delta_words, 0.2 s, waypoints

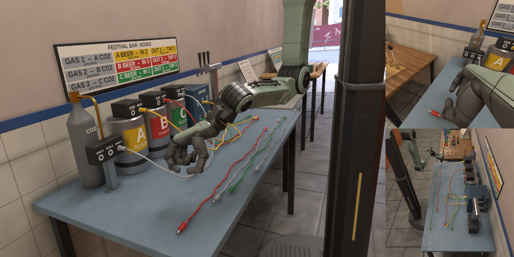R -59 353 678, -22 90 -38, -88 -1 47, 8, tips 22 37 128, 24 76 130, 8 53 90, -14 48 80. Base. Camera 1309, -3 31 95, 100 9 0

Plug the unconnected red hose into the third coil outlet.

R down 17 close 1t499500500i500500500m500500500r500500500 B500500500
